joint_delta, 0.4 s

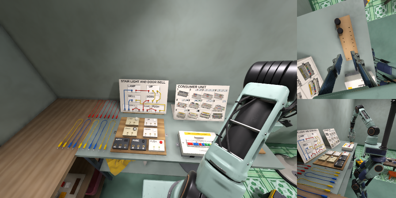R joints 34 42 -29 88 23 53 20, 353 -459 118, 0 -4 -100, -100 1 -1, 34. Torso joints 350. Base. Camera 5 138 696, 76 4 -65, 5 -100 0

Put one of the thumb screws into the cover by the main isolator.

R615649522253518600483501 B500500500
